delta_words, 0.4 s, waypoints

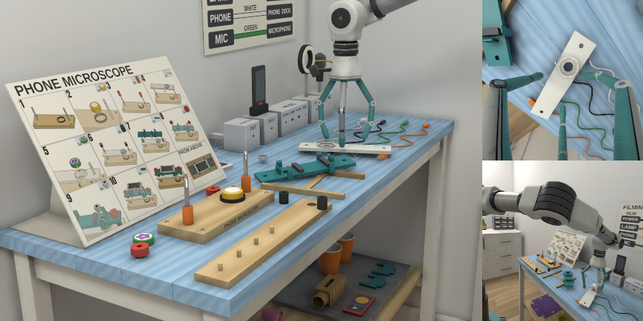R 246 371 1459, 0 100 0, 25 0 97, 92, tips 0 -52 200, 45 26 200, -45 26 199. Base. Camera 412, -1 28 96, 100 3 0

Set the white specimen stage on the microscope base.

R down 20 near 1 tipaway 0 open 1t500500500i500500500m500500500 B500500500
